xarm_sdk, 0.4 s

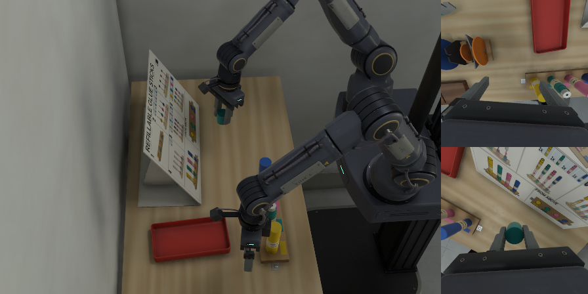R 527 -116 168, 11 8 -99, 58 -81 0, 35. L 493 349 182, -1 0 -100, -18 -98 0, 110. Base. Camera 636 1059 1430, -6 -64 -77, -100 7 1
right.set_servo_cartesian([526.9, -115.9, 168.3, 179.8, -7.9, 35.8])
right.set_gripper_position(269)
left.set_servo_cartesian([492.7, 349.3, 181.7, 179.9, 0.3, -10.3])
left.set_gripper_position(849)
base.move(0.0, 0.0, 0.0)

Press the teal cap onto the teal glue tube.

right.set_servo_cartesian([491.5, -20.8, 171.9, 180.2, -7.7, 34.1])
right.set_gripper_position(196)
left.set_servo_cartesian([492.3, 349.9, 181.8, 179.9, 0.3, -10.3])
base.move(0.1, -0.1, 0.0)
